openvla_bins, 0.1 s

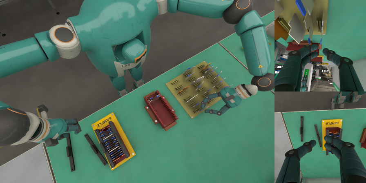R -253 153 460, 3 36 93, 85 -50 17, 21, tips 0 -20 145, 12 18 147, -12 18 147. L 345 83 613, -58 51 64, 43 85 -29, 12, tips 0 15 146, 12 -14 147, -12 -13 146. Base. Camera 713, -3 -36 -93

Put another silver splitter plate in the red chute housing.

128 128 128 128 128 128 44 128 128 128 128 128 128 128 128 128 128 130 134 128 128 128 24 128 128 128 128 128 128 128 128 128 128 128 128
